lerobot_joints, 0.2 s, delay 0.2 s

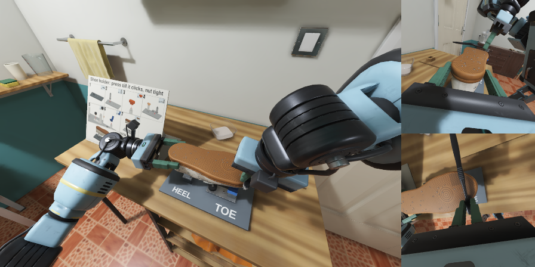R joints 146 41 -97 137 -88 83 124, 395 -136 172, 31 3 -95, -46 -87 -17, 12. L joints 71 21 -31 85 -59 77 -71, 515 34 141, -24 -97 -1, -97 24 -3, 75. Torso joints 355. Base. Camera 217 -7 466, 77 -7 -64, -8 -100 0
{"right_j1.pos": 145.9, "right_j2.pos": 41.3, "right_j3.pos": -97.5, "right_j4.pos": 136.6, "right_j5.pos": -88.2, "right_j6.pos": 82.6, "right_j7.pos": 124.0, "right_grip.pos": 11, "left_j1.pos": 70.5, "left_j2.pos": 21.5, "left_j3.pos": -30.7, "left_j4.pos": 85.2, "left_j5.pos": -58.5, "left_j6.pos": 76.9, "left_j7.pos": -70.5, "left_grip.pos": 68, "t1.pos": 354.8, "forward.pos": 0.0, "left.pos": 0.0, "turn_left.pos": 0.0}

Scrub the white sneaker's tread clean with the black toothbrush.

{"right_j1.pos": 144.3, "right_j2.pos": 44.5, "right_j3.pos": -98.4, "right_j4.pos": 133.2, "right_j5.pos": -89.4, "right_j6.pos": 82.3, "right_j7.pos": 117.4, "right_grip.pos": 0, "left_j1.pos": 70.2, "left_j2.pos": 21.6, "left_j3.pos": -30.7, "left_j4.pos": 85.6, "left_j5.pos": -59.0, "left_j6.pos": 75.7, "left_j7.pos": -69.9, "left_grip.pos": 60, "t1.pos": 354.8, "forward.pos": 0.0, "left.pos": 0.2, "turn_left.pos": 0.0}
